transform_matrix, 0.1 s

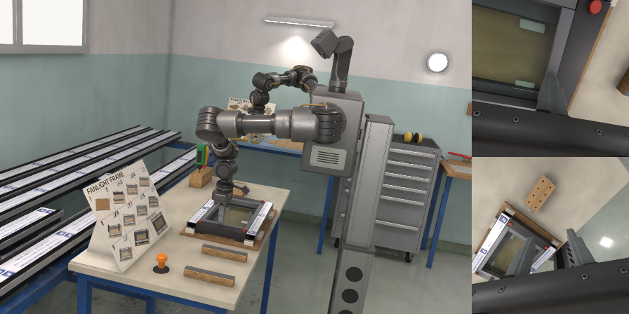R 399 -441 1127, -1 0 -100, -64 -77 0, 50. L 418 45 893, 0 1 -100, 4 100 1, 0. Base. Camera 64 1695 1593, 19 -95 -25, -97 -22 11
right matrix: 0.770 -0.638 -0.005 0.399 -0.638 -0.770 0.003 -0.441 -0.006 0.001 -1.000 1.127; gripper: 0.050
left matrix: -0.999 0.041 0.002 0.418 0.041 0.999 0.006 0.045 -0.001 0.006 -1.000 0.893; gripper: 0.000
base: 0.000 0.000 0.000

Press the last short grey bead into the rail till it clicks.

left matrix: -0.999 0.041 0.001 0.406 0.041 0.999 0.006 0.043 -0.001 0.006 -1.000 0.894
